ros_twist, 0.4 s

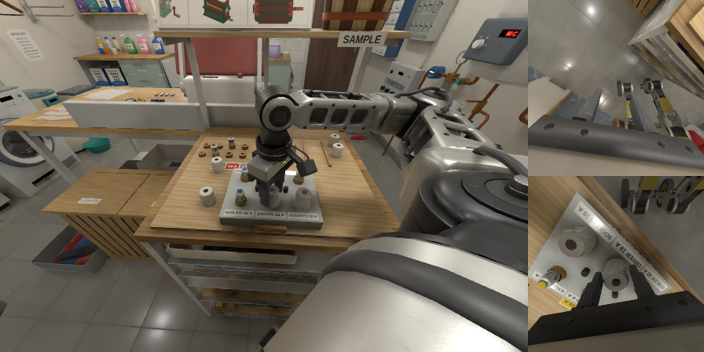R 317 -259 82, 0 0 -100, -22 98 0, 48. L 363 191 143, 0 0 -100, -32 -95 0, 50. Base. Head -40 41. Camera 104 -54 400, 57 -48 -66, -64 -76 0

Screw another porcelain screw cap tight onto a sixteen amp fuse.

right_twist: {linear: {x: 0.000, y: 0.000, z: 0.000}, angular: {x: 0.00, y: 0.00, z: 1.25}}
right_gripper: {position: 0.031}
left_twist: {linear: {x: 0.000, y: 0.000, z: 0.000}, angular: {x: 0.00, y: 0.00, z: 0.00}}
left_gripper: {position: 0.050}
cmd_vel: {linear: {x: 0.000, y: 0.000}, angular: {z: 0.000}}
head: {pan: 0.00, tilt: 0.00}
